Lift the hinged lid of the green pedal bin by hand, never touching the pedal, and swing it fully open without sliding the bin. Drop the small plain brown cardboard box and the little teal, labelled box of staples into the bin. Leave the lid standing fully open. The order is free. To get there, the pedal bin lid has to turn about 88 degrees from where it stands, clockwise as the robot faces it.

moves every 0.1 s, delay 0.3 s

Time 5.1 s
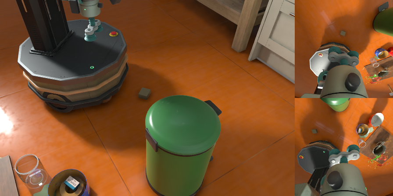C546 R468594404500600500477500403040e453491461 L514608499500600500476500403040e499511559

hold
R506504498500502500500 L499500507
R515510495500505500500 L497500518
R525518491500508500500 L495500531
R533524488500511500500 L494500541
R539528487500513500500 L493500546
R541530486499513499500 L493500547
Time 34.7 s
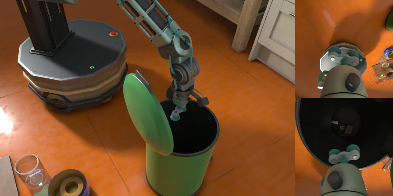C546 R532666394499600500446500416040e480558417 L509612531500600500475500403040e499508587

R500481500
R499471502
R499466504
R497463511
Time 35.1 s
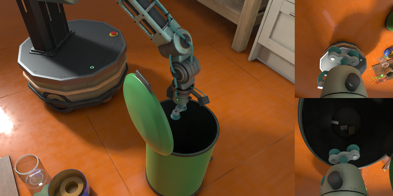C546 R533663394500600500446500416040e479557417 L509612531500600500475500403040e499508587

R495463518
R494467523
R493474526
R494482524
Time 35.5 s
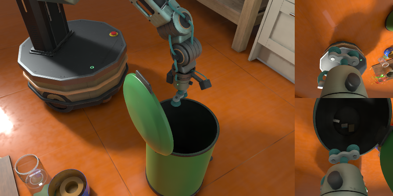C546 R532651397500600500446500416040e476544418 L509612531500600500475500403040e499508587

R495487518
R497493510501500500500
R499498504
hold
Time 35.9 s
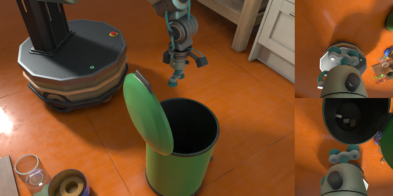C546 R528638408500600500446500416040e472532421 L509612531500600500475500403040e499508586

hold
hold
hold
hold
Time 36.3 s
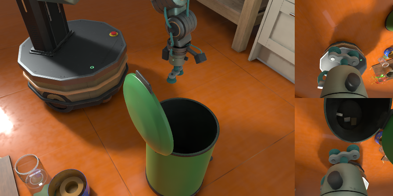C546 R528637410500600500446500416040e471530422 L509612531500600500475500403040e499508586

hold
hold
hold
hold
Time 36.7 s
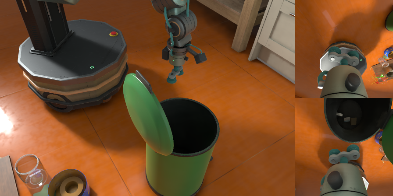C546 R528637410500600501446500416040e472530422 L509612531500600500475500403040e499508586

hold
hold
hold
hold
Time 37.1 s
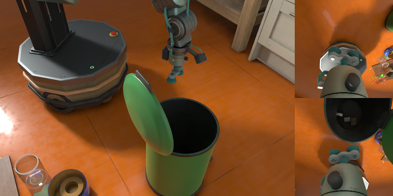C546 R528637410500600501446500416040e472530422 L509612531500600500475500403040e499508586

done
